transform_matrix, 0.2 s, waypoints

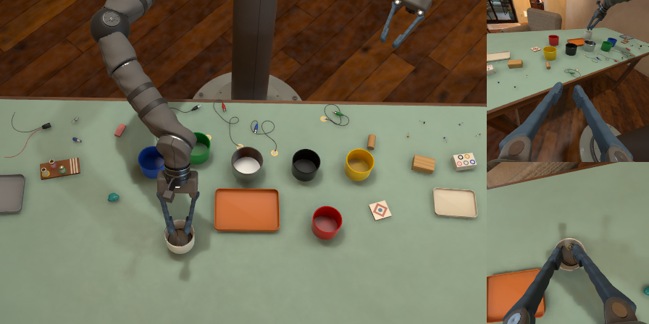R 676 -578 889, 47 -24 -85, -45 -89 0, 23. L 425 228 943, 45 -79 -42, -88 -47 -5, 23. Camera 1294 -753 2422, -41 24 -88, 45 89 3
right matrix: 0.760 -0.453 0.465 0.676 -0.386 -0.891 -0.238 -0.578 0.522 0.001 -0.853 0.889; gripper: 0.023
left matrix: 0.158 -0.879 0.450 0.425 -0.389 -0.474 -0.790 0.228 0.908 -0.051 -0.416 0.943; gripper: 0.023

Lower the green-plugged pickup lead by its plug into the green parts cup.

right matrix: 0.788 -0.366 0.495 0.654 -0.309 -0.931 -0.196 -0.539 0.533 0.001 -0.846 0.920
left matrix: 0.154 -0.883 0.444 0.425 -0.390 -0.467 -0.793 0.228 0.908 -0.051 -0.416 0.943
